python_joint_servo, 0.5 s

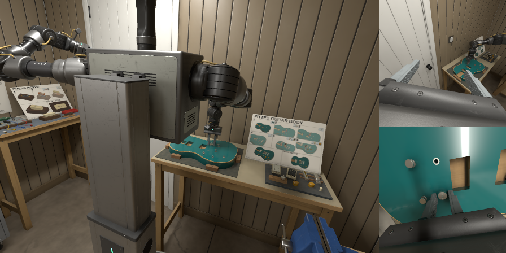R joints 76 9 -96 60 -76 -8 136, 589 -119 926, 1 0 -100, -9 100 0, 28. L joints 95 115 -57 113 -49 47 -106, 346 530 1435, 75 -59 -29, -66 -71 -25, 110. Torso joints 880. Base. Camera -499 -392 1422, 88 35 -33, 39 -92 6
right.servo_j([1.325, 0.153, -1.674, 1.050, -1.324, -0.146, 2.371])
right.gripper.move(0.028)
left.servo_j([1.658, 2.015, -0.987, 1.965, -0.853, 0.815, -1.848])
left.gripper.move(0.110)
torso.move(0.880)
base.move(0.000, 0.000, 0.000)

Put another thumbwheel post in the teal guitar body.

right.servo_j([1.489, 0.280, -1.880, 1.332, -1.228, -0.007, 2.288])
right.gripper.move(0.034)
left.servo_j([1.662, 2.016, -0.991, 1.971, -0.851, 0.811, -1.845])
torso.move(0.882)
